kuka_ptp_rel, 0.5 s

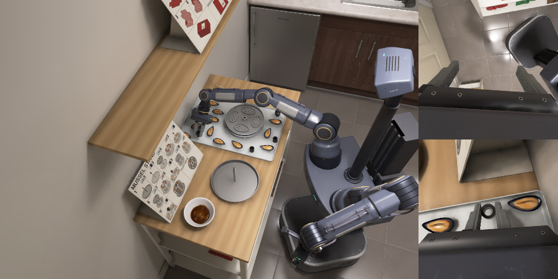R joints 35 67 24 23 0 77 -86, 685 -425 54, 38 52 -77, 81 -59 0, 25. L joints -6 2 -21 106 -16 65 -54, 377 343 181, 6 -6 -100, -70 -71 0, 110. Torso joints 513. Base. Camera 664 682 1503, -2 -59 -81, -98 16 -10

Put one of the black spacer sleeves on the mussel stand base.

R: PTP_REL {A1 0.10, A2 -9.95, A3 1.64, A4 17.51, A5 0.32, A6 -3.22, A7 -2.04}
R: GRIP(0.2)
